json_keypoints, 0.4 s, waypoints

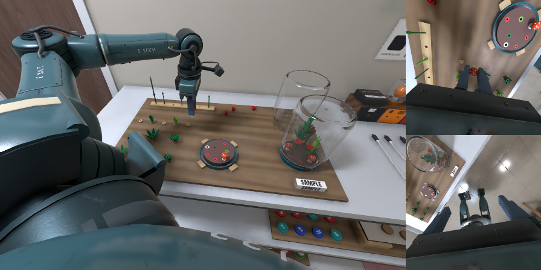R 408 -85 1274, 0 0 -100, 0 -100 0, 110. L 396 443 944, 1 0 -100, -78 -63 -1, 19. Base. Head 47 44. Camera 85 60 1298, 49 52 -70, 73 -69 0
{"right": {"points": [407.8, -84.6, 1393.6, 407.7, -19.7, 1273.6, 407.7, -149.7, 1273.7]}, "left": {"points": [394.8, 442.7, 1064.3, 380.6, 430.9, 944.2, 410.8, 455.2, 944.5]}, "base": [0.0, 0.0, 0.000], "head": [0.816, 0.770]}

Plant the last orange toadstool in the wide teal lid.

{"right": {"points": [407.9, -84.8, 1393.5, 407.9, -19.8, 1273.5, 407.9, -149.8, 1273.6]}, "left": {"points": [377.0, 364.0, 1037.5, 363.9, 350.6, 917.6, 389.9, 376.1, 917.5]}, "base": [-0.1, 0.0, 0.000]}
